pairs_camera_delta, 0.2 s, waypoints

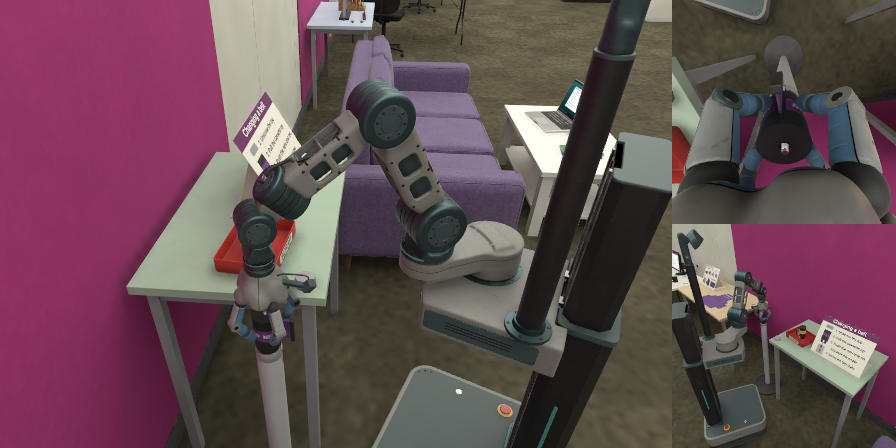R -143 215 993, 0 83 56, -85 30 -43, 48, tips 0 -34 156, 33 0 157, 0 33 156, -33 0 157. Base. Camera 833, 0 -83 -56

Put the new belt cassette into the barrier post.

position x=+1 y=+4 z=+3 grip=-15 thumb thumb_x=+0 thumb_y=+26 thumb_z=-11 index index_x=-44 index_y=-3 index_z=-29 middle middle_x=+2 middle_y=-42 middle_z=-27 ring ring_x=+42 ring_y=-3 ring_z=-26 | base forward=+0 left=+0 turn_left=+0.0
